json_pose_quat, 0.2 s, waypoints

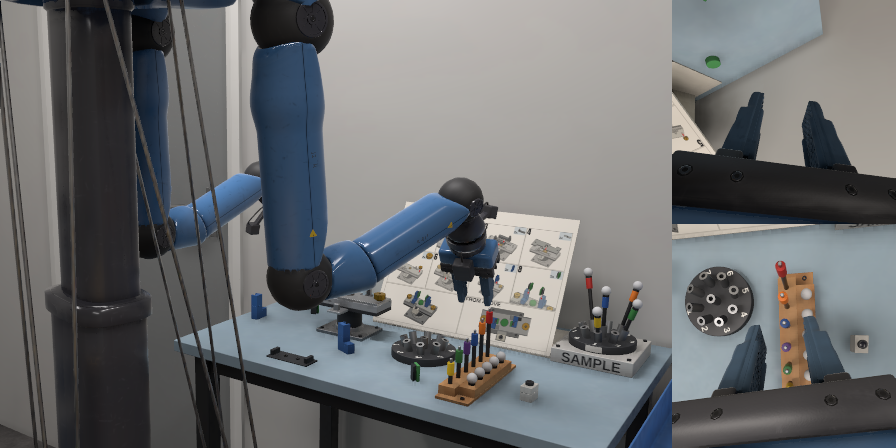R 504 -223 169, 48 19 -86, 37 -93 0, 38. L 548 324 194, 73 20 -66, 18 87 46, 39. Base. Camera -595 -1072 549, 65 73 -18, 75 -66 1
{"right": {"position": [0.504, -0.223, 0.169], "rotation": [0.050, -0.946, -0.182, -0.264], "gripper": 0.038}, "left": {"position": [0.548, 0.324, 0.194], "rotation": [0.370, 0.177, 0.893, 0.186], "gripper": 0.039}, "base": [0.000, 0.000, 0.000]}

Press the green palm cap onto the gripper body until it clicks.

{"right": {"position": [0.495, -0.325, 0.123], "rotation": [0.042, -0.927, -0.109, -0.356]}, "left": {"position": [0.583, 0.300, 0.181], "rotation": [0.430, -0.125, 0.894, -0.016]}, "base": [0.001, -0.001, 0.000]}
